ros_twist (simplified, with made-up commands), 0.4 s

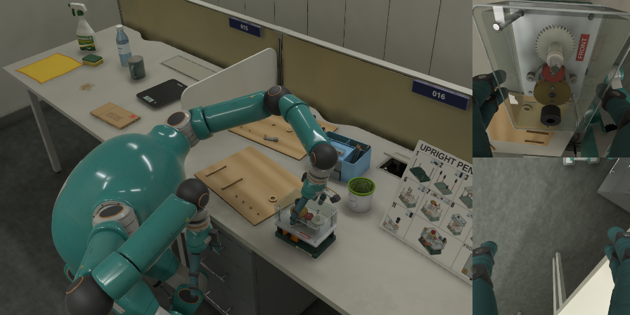R 343 -265 225, 0 0 -100, 0 100 0, 126, tips 0 -75 146, 12 74 147, -12 74 147. L 527 108 120, -22 13 -97, -45 -89 -1, 105, tips 0 62 146, 12 -59 147, -12 -59 147. Base. Camera 731 -1062 1196, -27 76 -59, 96 28 -7

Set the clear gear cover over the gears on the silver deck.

right_twist: {linear: {x: 0.000, y: 0.000, z: 0.000}, angular: {x: 0.00, y: 0.00, z: 0.00}}
right_gripper: {position: 0.126}
right_thumb: {thumb_x: 0.000, thumb_y: 0.000, thumb_z: 0.000}
right_index: {index_x: 0.000, index_y: 0.000, index_z: 0.000}
right_middle: {middle_x: 0.000, middle_y: 0.000, middle_z: 0.000}
left_twist: {linear: {x: 0.000, y: -0.001, z: -0.005}, angular: {x: 0.00, y: 0.00, z: 0.00}}
left_gripper: {position: 0.090}
left_thumb: {thumb_x: 0.000, thumb_y: 0.000, thumb_z: 0.000}
left_index: {index_x: 0.000, index_y: 0.000, index_z: 0.000}
left_middle: {middle_x: 0.000, middle_y: 0.000, middle_z: 0.000}
cmd_vel: {linear: {x: 0.000, y: 0.000}, angular: {z: 0.000}}
